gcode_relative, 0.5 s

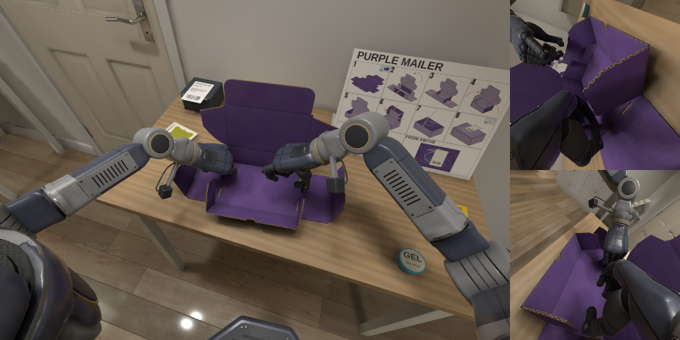R 468 15 876, 5 3 -100, 8 100 4, 24, tips 16 20 107, 16 73 108, 6 44 74, -10 40 66, -22 39 59. L 525 197 813, 50 1 -87, -4 100 -2, 0, tips 18 -37 106, 19 -51 108, 7 -45 63, -10 -43 56, -22 -42 51. Base. Head 12 52. Camera 105 16 1386, 60 13 -79, 21 -98 0

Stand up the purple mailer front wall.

T1 G91 G1 X-30.4 Y-39.2 Z-17.1 A-1.9 B-5.1 C3.2 S14.7
T1 M100 (thumb) 0.7 3.1 0.3
T1 M100 (index) 1.5 -7.9 0.0
T2 G91 G1 X-0.2 Y-0.3 Z0.2 A0.0 B0.0 C0.0 S0.6
